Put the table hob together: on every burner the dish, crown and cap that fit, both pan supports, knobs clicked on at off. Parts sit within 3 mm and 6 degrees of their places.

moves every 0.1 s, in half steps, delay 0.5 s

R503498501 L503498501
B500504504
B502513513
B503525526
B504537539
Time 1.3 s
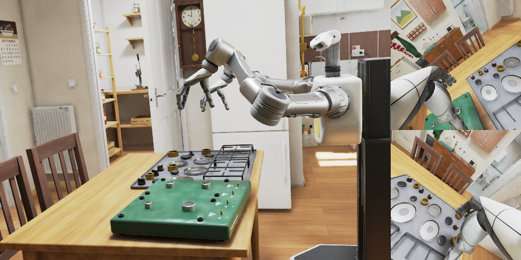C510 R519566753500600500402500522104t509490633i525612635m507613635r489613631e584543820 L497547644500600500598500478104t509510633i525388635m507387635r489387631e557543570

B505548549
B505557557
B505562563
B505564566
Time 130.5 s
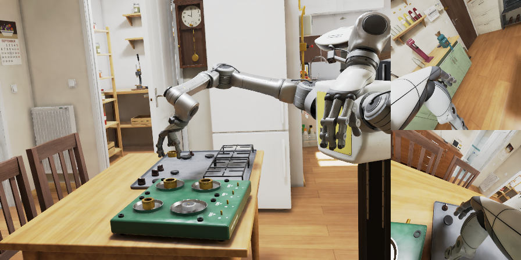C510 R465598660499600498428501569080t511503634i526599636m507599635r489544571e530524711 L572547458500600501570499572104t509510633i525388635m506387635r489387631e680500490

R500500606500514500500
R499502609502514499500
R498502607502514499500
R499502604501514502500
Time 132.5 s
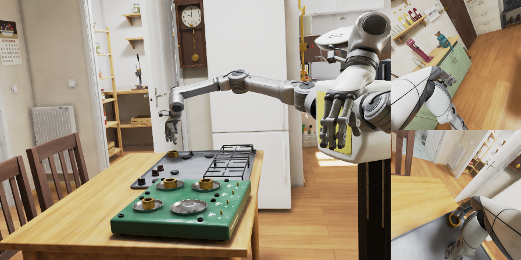C510 R460608775500600499470501596080t511503634i526599636m507599635r489544571e553534747 L572547458500600501570499572104t509510633i525388635m506387635r489387631e680500490

R501526506
R502512499501502502500
hold
hold
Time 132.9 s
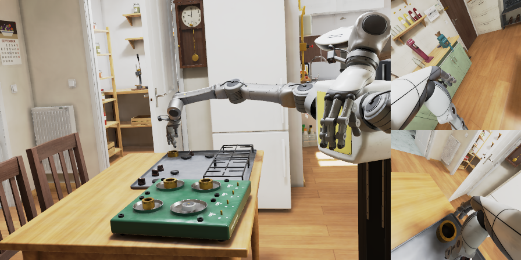C510 R459617792501600499478501598080t511503634i526599636m507599635r489544571e548544744 L572547458500600501570499572104t509510633i525388635m506387635r489387631e680500490

R504498495
hold
hold
R503496498
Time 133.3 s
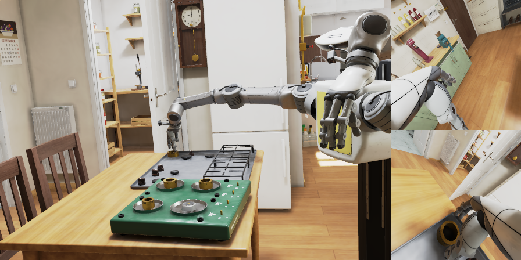C510 R458622794500600499479501598080t511503634i526599636m507599635r489544571e545550742 L572547458500600501570499572104t509510633i525388635m506387635r489387631e680500490

Rt500502500m500499500
R503506498500504500500t501505500i500497500m500495500
R503520498500512500500t501509500i500493500m500492500
R502526496501512502500t502510500i500490500m500490500
R505522497t502511500i500489500m500490500
R506512499502502499500t502511500i500489499m500489500
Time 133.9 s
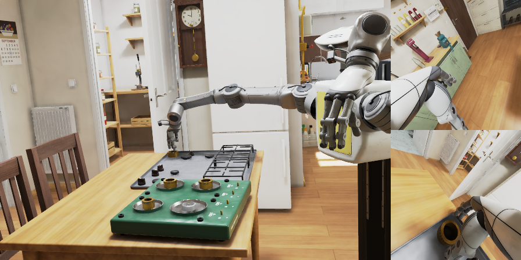C510 R458622794500600500479500598080t511503634i526599636m507599635r489544571e545550742 L572547458500600501570499572104t509510633i525388635m506387635r489387631e680500490

Rt502510501i500490500m500490500
Rt500503500i499500500m500499500
Rt501515498i499495499m500495498r500500498
Rt502528494i498489498m499489496r500500497
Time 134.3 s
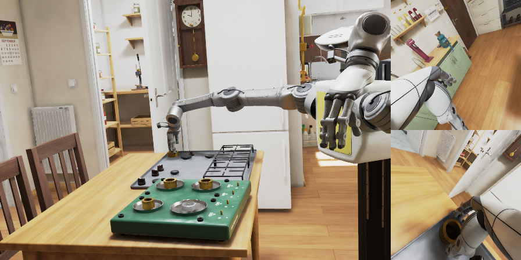C510 R458626794500600500485500599065t512511634i526592636m507591635r489544571e543554739 L572547458500600501570499572104t509510633i525388635m506387635r489387631e680500490

Rt502532493i499486498m499486496r500500497
Rt503533492i499483497m500483496r500500497
Rt502532492r500500497
R505494497t502532492r500501497
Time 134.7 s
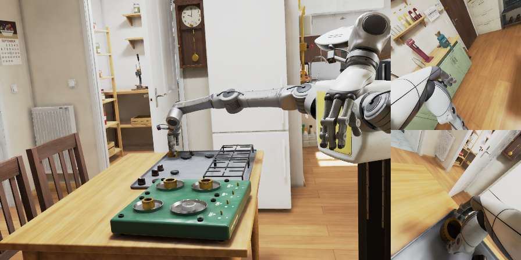C510 R458628795500600500486500599054t513515634i526585636m507585636r489544571e542556738 L572547458500600501570499572104t509510633i525388635m506387635r489387631e680500490

R504486495t502532492r500501497
R503478498t502532492r500501497
R503470498t502532492i497483497r500501497
R505472497t502532492r500501497
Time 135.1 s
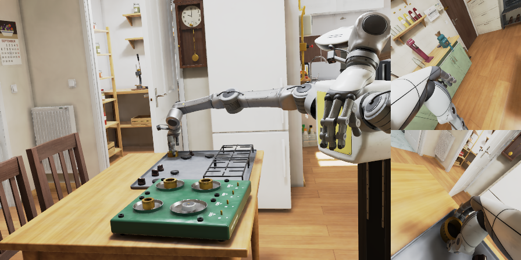C510 R458628794500600500486500599051t513517634i526585635m506584635r489544567e542556738 L572547458500600501570499572104t509510633i525388635m506387635r489387631e680500490

R505480497t502532492r500501498
R505488497t502532492
R505492497t502532492
Rt502532492
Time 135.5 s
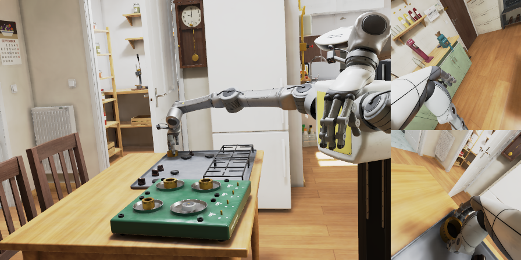C510 R458626794500600500485500599051t513517634i527585635m507584635r489545563e542554738 L572547458500600501570499572104t509510633i525388635m506387635r489387631e680500490

Rt502532492
Rt502532492
Rt502532492
Rt502532492
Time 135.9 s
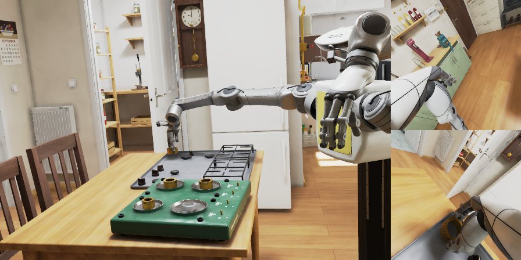C510 R458623794500600500485500599051t513517634i526585635m507584635r489546560e543552739 L572547458500600501570499572104t509510633i525388635m506387635r489387631e680500490

R506494494t502532492
Rt502532492
Rt502532492
Rt502532492
Rt502532492
R505490497t502532492
R505476492t502532492
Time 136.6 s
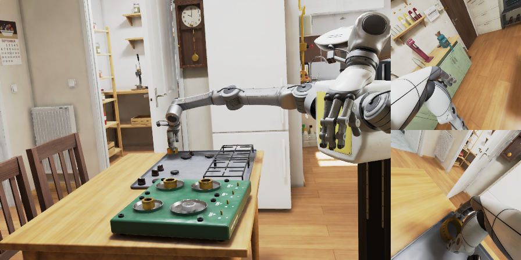C510 R458623794500600500486500599051t513517634i526585635m507584635r489546560e543551740 L572547458500600501570499572104t509510633i525388635m506387635r489387631e680500490

R506462482500498500500t502532492
R508448464500496500500t502532492
R510442444500494500500t502532492
R512440420500492500500t502532492
R513444403500490500500t502532492e522442510
R512450394498490501500t502532492e517450504
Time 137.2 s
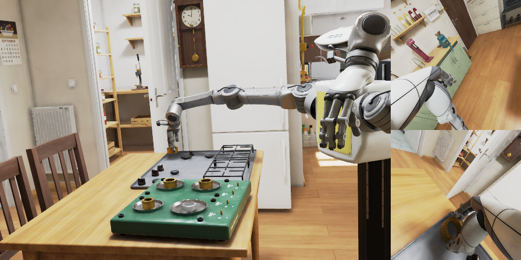C510 R458621794500600500486500599051t513517634i526585635m507584635r489546560e544550740 L572547458500600501570499572104t509510633i525388635m506387635r489387631e680500490

R512456391497490499500t502532492
R512462391498488497500t502532492
R511466389499488498500t502532492
R512470387499490498500t502532492
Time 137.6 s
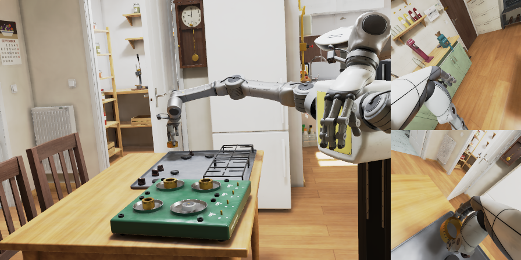C510 R460609780500600501480499598051t513517634i526585635m507584635r489546560e552534746 L572547458500600501570499572104t509510633i525388635m506387635r489387631e680500490

R514472386499490498500t502532492
R512474387499488498500t502532492
R512474387497488499500t501532492
R512476387499488498500t501532492e474484469
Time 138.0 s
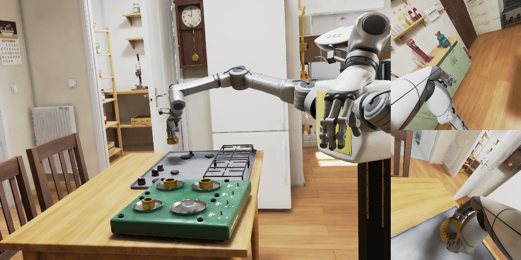C510 R463601758500600501473499596051t513517634i526585635m507584635r489546560e555527746 L572547458500600501570499572104t509510633i525388635m506387635r489387631e680500490

R512478387499488498500t501532492e468484463
R513480384499488498500t501532492
R514482386499488498500t501532492
R512482387499488498500t501532492
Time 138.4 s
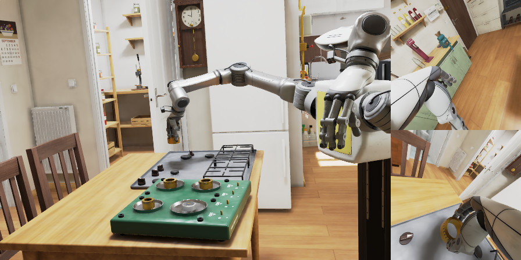C510 R465596735499600501465499594051t513517634i526585635m507584635r489546560e553524744 L572547458500600501570499572104t509510633i525388635m506387635r489387631e680500490

R512484387499488498500t501532492
R512486387499490498500t501532492
R512486387500490500500t501532492
R515488387500488500500t501532492e460490435
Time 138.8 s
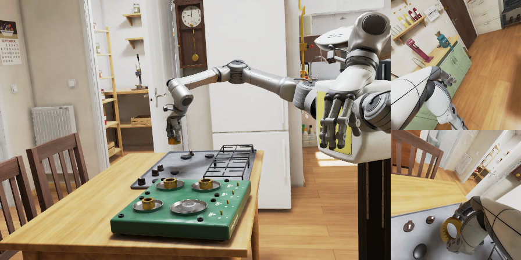C510 R468593714500600501458499591051t513517634i526585635m507584635r489546560e549521739 L572547458500600501570499572104t509510633i525388635m506387635r489387631e680500490

R515488387499488498500t501532492e462490432
R513488388497488499500t501532492e463494429
R513490388498488501500t501532492i498483498
R513490388500488500500t501532492
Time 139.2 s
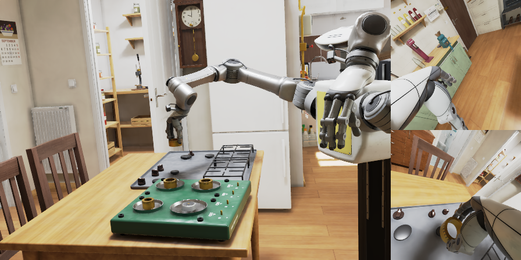C510 R471590687501600500450500587051t513517634i526585635m507584635r489546560e540519726 L572547458500600501570499572104t509510633i525388635m506387635r489387631e680500490

R513492388500488500500t501532491
R513494388500488500500t501532491
R513496388500488500500t501532492
R515496387498488501500t501532492i498483497
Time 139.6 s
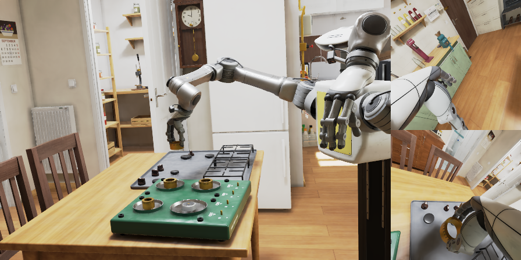C510 R473588664501600500443500582051t513517634i526585635m507584635r489546560e533517712 L572547458500600501570499572104t509510633i525388635m506387635r489387631e680500490

R513498388498488501500t501532492
R513498388498488501500t501532492
R513500388500490500500t501532492
R515502387500488500500t501532492
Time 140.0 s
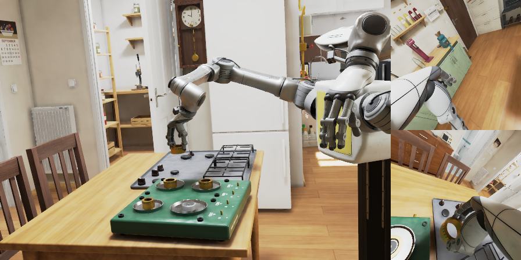C510 R476588640501600501436500576051t513517634i526585636m507584635r489546560e527517694 L572547458500600501570499572104t509510633i525388635m506387635r489387631e680500490

R514506390498488501500t501532492
R512508391498488501500t501532492
R512510391498488501500t501532492
R514512390498488501500t501532492
